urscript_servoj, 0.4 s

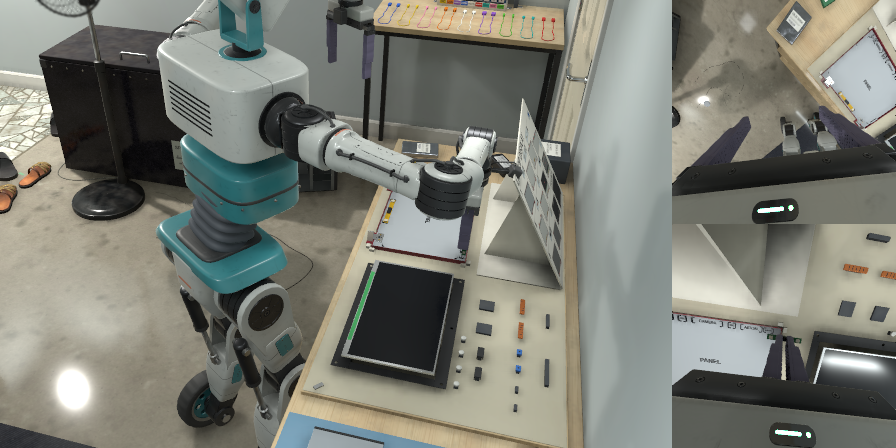R joints 92 83 -103 113 -94 80 -94, 371 -413 82, 0 0 -100, -82 -57 0, 7. L joints 116 27 -95 85 -67 98 -121, 475 119 313, 0 0 -100, 0 -100 0, 128. Torso joints 390. Base. Camera -660 -1162 1003, 53 62 -58, 77 -64 1
servoj([1.6106, 1.4479, -1.7936, 1.9801, -1.6414, 1.4045, -1.6423]) # right
rq_move(242) # right
servoj([2.0290, 0.4669, -1.6641, 1.4888, -1.1726, 1.7183, -2.1082]) # left
rq_move(0) # left
set_torso([0.390])
set_base([0.000, 0.000, 0.0000])

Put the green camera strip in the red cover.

servoj([1.6313, 1.1343, -1.8235, 1.7907, -1.5891, 1.3707, -1.5257]) # right
rq_move(247) # right
servoj([2.0315, 0.4683, -1.6727, 1.4921, -1.1691, 1.7102, -2.1093]) # left
set_torso([0.392])
set_base([0.000, 0.000, -0.0002])
